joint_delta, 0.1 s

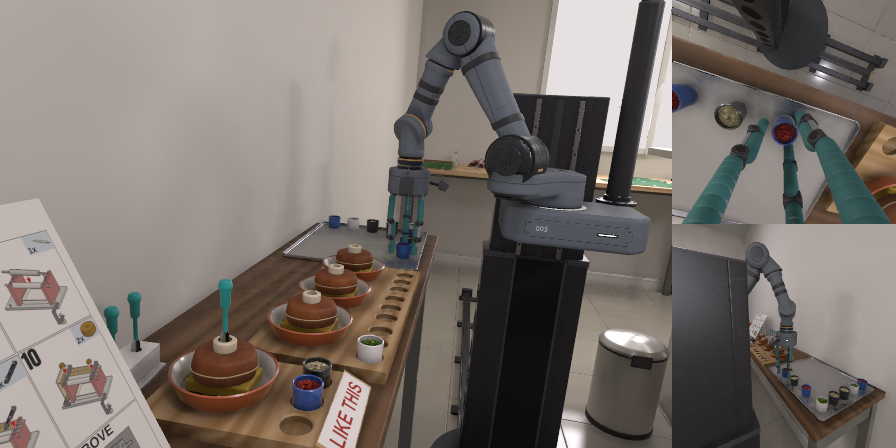R joints 38 78 22 136 -7 26 -94, 69 -330 32, 0 0 -100, 47 89 0, 49. Torso joints 749. Base. Camera 1304 -192 359, -94 -24 -22, -26 96 5

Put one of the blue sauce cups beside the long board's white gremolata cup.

R500500499500500500500500
